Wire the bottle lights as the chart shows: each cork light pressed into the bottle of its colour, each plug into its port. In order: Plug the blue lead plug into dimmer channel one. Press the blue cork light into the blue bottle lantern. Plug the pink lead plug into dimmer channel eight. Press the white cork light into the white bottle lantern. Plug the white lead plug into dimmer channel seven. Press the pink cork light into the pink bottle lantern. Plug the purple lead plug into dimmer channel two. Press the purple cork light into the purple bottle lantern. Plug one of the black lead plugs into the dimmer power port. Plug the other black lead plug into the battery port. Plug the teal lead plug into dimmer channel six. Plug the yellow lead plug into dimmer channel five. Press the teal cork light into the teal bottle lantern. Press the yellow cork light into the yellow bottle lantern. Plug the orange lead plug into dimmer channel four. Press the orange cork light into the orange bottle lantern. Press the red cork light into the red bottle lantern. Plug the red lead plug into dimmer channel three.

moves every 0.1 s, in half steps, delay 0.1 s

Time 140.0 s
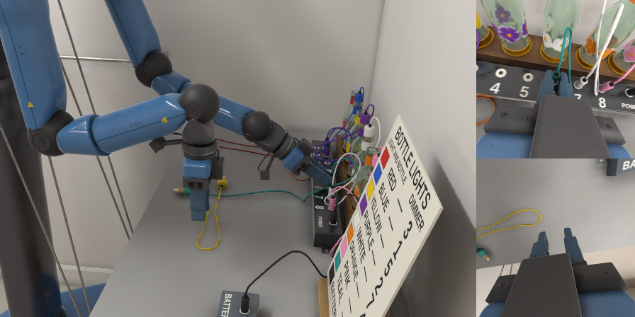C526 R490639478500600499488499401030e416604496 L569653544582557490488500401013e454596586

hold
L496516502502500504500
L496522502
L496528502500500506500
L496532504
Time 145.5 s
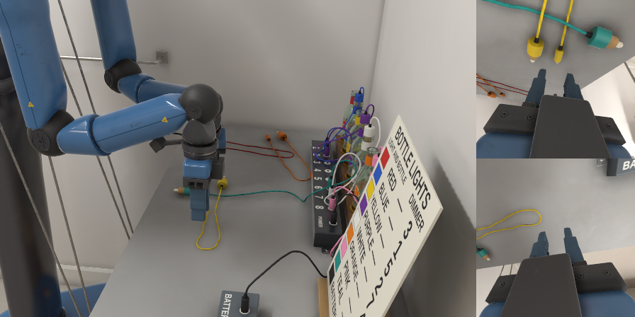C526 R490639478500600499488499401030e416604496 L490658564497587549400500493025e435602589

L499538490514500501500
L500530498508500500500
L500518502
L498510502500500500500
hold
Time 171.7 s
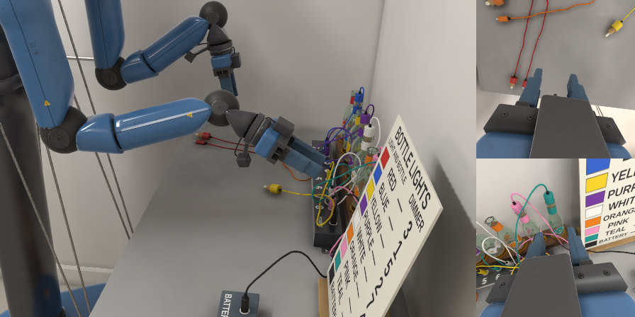C526 R544616487583550477474500403041e416604498 L505621602523597497487500401047e423604605

R387510480513492549500
R387510480511492549500
R387512480509494550500
R385510478509494550500
R389510478509494548500
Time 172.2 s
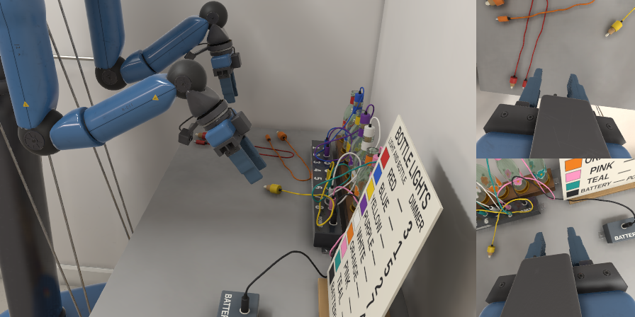C526 R513619482554584490482500402041e409604497 L505621602523597497487500401047e423604605

R399508481506494544500
R417506484504496536500
R439504487504498528500
R463502490501500518500
R486500493
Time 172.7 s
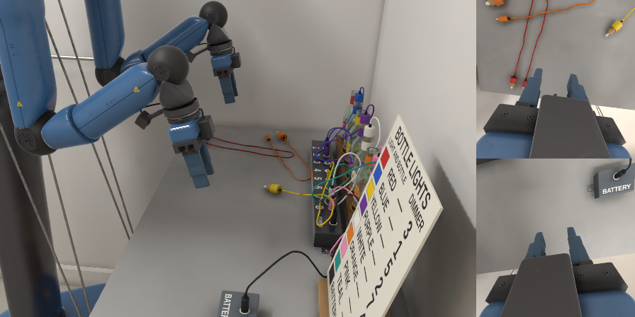C526 R491620479525597498488501401041e409604497 L505621602523597497487500401047e423604605

hold
hold
hold
R500504500 L500504500
R500514500e502514500 L500514500e500514500
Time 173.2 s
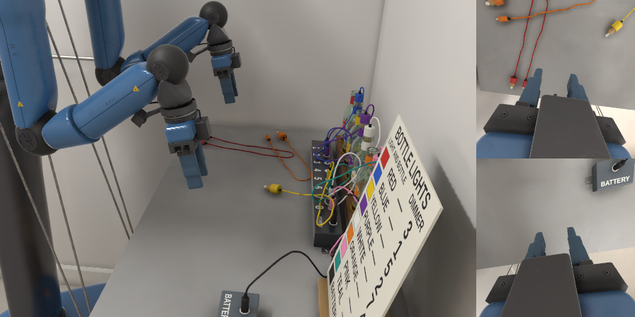C526 R490621478523597497488500401041e409604497 L505621602523597497487500401047e423604605

R500528500e504532500 L500528500e502532500
R500542500e502542500 L500540500e500542500
R500550500e496542500 L502550500e496542500
R500550500e496542500 L500550500e496542500
R500544500e500542500 L498544500e498542500
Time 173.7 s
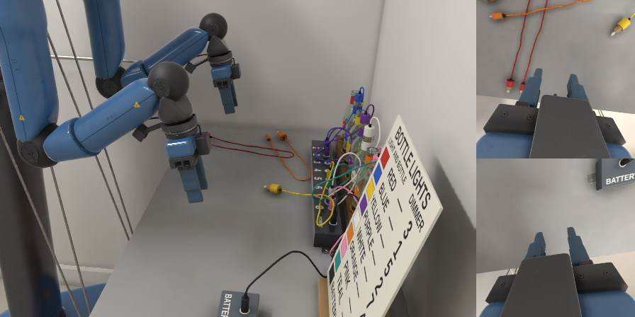C526 R490631478523597497487500401041e408615497 L506631602523597497487500401047e422615604

R498542500e500542500 L498540500e498542500
R498542500e500540500 L500540500e500540500
R500540500e502540500 L500540500e500540500
R500540500e502540500 L500540500e500540500
R500536500e504540500 L500538500e502540500
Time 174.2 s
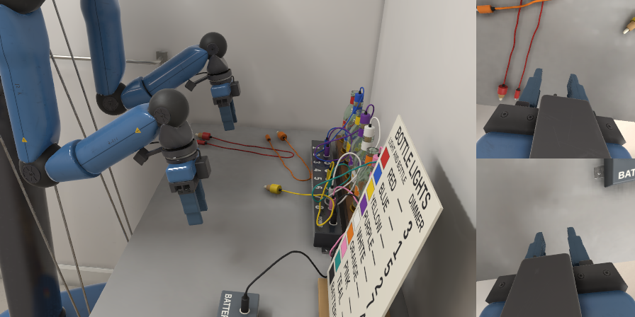C526 R490643478523597497487500401041e408626497 L505643602523597497487500401047e422626605

R500528500e508540498 L500528500e506540500
R500514500e508526498 L500514500e508526500
hold
hold
hold
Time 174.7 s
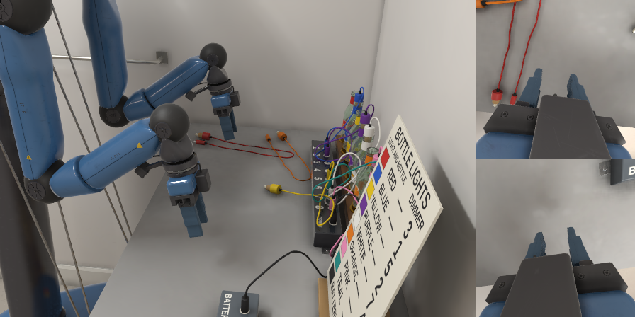C526 R490648478523597497487500401041e409632497 L506648602523597497487500401047e423632605

hold
L517500479500504498500
L536500456500510498500
L549500437500514500500
L554500429500516502500
